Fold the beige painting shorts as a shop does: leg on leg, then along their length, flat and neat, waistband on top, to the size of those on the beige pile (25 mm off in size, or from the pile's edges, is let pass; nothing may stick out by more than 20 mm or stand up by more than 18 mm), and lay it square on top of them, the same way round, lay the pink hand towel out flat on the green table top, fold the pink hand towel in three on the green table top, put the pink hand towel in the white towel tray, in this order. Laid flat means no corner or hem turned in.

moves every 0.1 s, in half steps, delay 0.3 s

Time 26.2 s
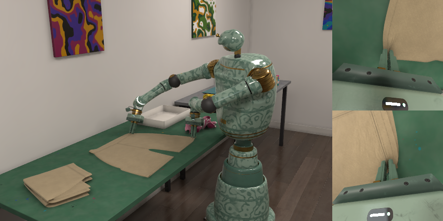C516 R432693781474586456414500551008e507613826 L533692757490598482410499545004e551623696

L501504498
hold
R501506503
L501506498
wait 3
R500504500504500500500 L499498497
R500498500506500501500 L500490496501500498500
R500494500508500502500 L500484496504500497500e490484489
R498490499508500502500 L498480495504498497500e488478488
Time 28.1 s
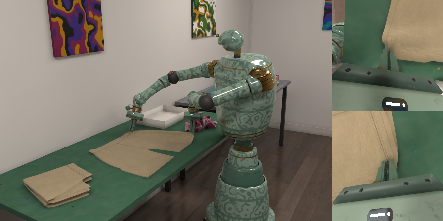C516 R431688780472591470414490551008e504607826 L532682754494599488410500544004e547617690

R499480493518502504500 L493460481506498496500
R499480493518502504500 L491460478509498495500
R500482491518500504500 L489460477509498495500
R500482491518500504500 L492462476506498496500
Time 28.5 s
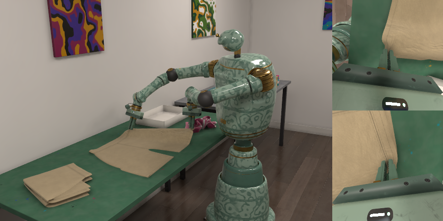C516 R431684779469593482415481549008e503602824 L530673750497600493410500543004e545611683

R499484493518502504500 L492464476506498496500
R499486493516502503500 L492466476506498496500
R499486493514500502500e492484476 L491470478505500498500
R500488491513500504500 L490472480505500498500
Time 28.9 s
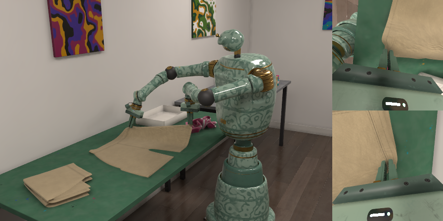C516 R430680777466594495416472546008e501598820 L528664745500600499409500542004e545607675

R499488493513500504500 L492476480504498497500
R498492495512500503500 L493478481504498497500
R500492496508502502500 L494482484504500497500
R502494496508500502500 L494484484503500499500
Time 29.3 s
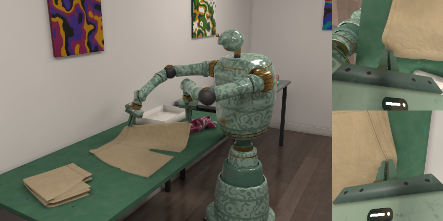C516 R430678775464593506417465543008e499595815 L525658740502600504409500541004e545604668

R500494496508500502500 L495486487503498499500
R500496496506500501500 L496488489503498499500
R501498498504500502500 L499492493
hold
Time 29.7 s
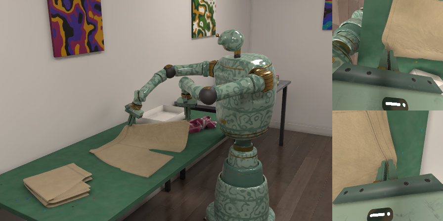C516 R430676774462592512417461541007e498594812 L524654736503600507409500541004e546602664

hold
hold
R500498500
hold
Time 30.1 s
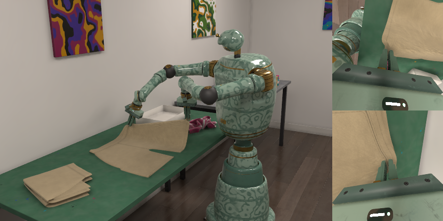C516 R430676773462591514418459540007e498593810 L523653735503600508408500540004e546602662

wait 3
B501501500
B502503499
L501500498 B504505498
B506506497
B508508496
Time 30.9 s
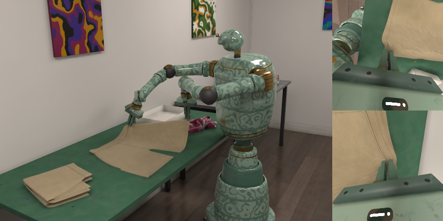C516 R430676773462591514418459540007e498593810 L523653735503600507408500540004e546602662

B509510496
B511512495
B513514494
B514516494
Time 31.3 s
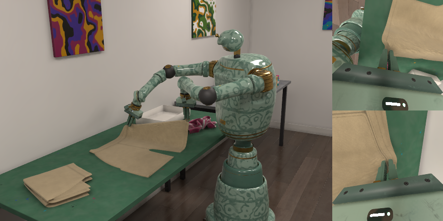C516 R429676772462591515418459541007e497593808 L522653732503600507409500541004e544602659

B515517493
B517519492
B519520491
B520521491
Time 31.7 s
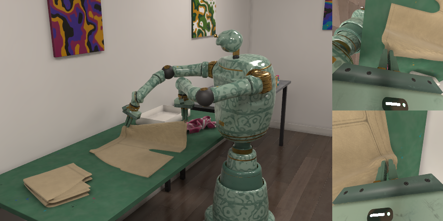C516 R426676767462591515419459542007e495593802 L519653726503600507409500542004e540602653

B520523491
B521524490
B523525490
B524526490
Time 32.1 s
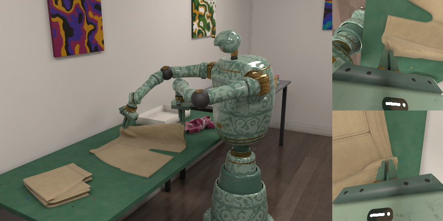C516 R422676761463591516420459544007e492593794 L514653717504600507411500545004e533602643

B524526489
B524526488
B525527488
B525528489
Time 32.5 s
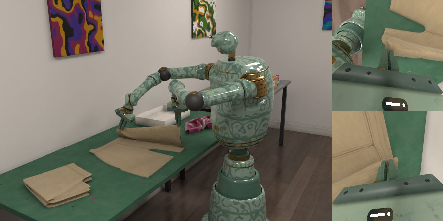C516 R418676752463591518421459547007e489593783 L508653706504600507412500547004e525602632

B526528489
B526528488
B526528488
B525528488
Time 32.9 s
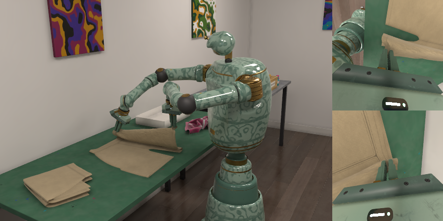C516 R412676744464591519423459549007e484593772 L501653695504600507414500551004e515602620

B525528489
B525527489
B524526489
B523525489
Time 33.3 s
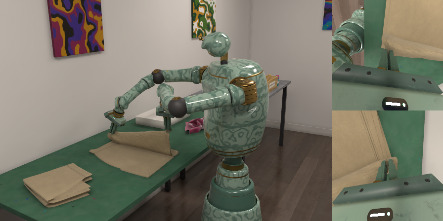C516 R406676735465591520425459552007e479593761 L493653683504600507416500554004e504602607

B523525490
B522524490
B520523490
B519521491
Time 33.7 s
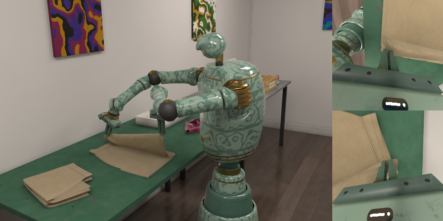C516 R400676728465591521427459555007e474593751 L485653672505600507418500557004e494602596

B518520492
B517519492
B516517493
B515515494
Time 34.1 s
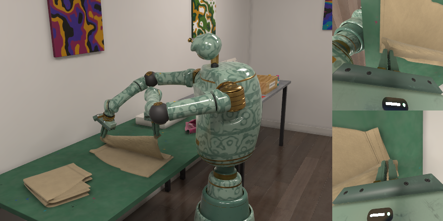C516 R395676721466591522428459557007e470593742 L478653663505600507419500559004e484602587

B513514494
B511513495
B509511496
B507508496
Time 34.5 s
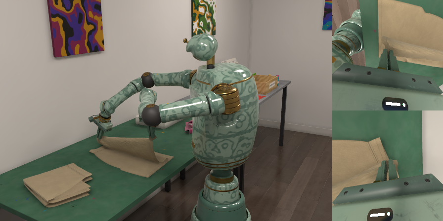C516 R391676716467591523430459558007e466593735 L472653656505600507421500561004e477602580

B506506497
B505505498
hold
hold
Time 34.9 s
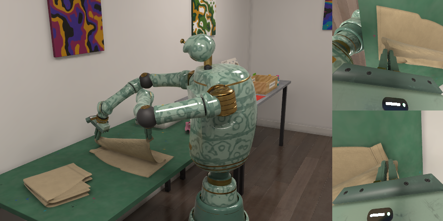C516 R388676713467591524431459559007e463593731 L469653652505600507421500562004e473602576

hold
hold
hold
hold
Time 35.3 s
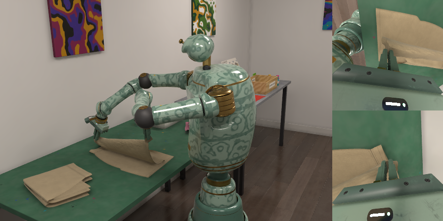C516 R387676712467591524431459560007e463593730 L468653651505600507422500562004e471602575

hold
R504494502503500499500 L503492504504500497500
R505490504506502496500 L505488507507500495500
R505490504507502495500 L505486507507498495500
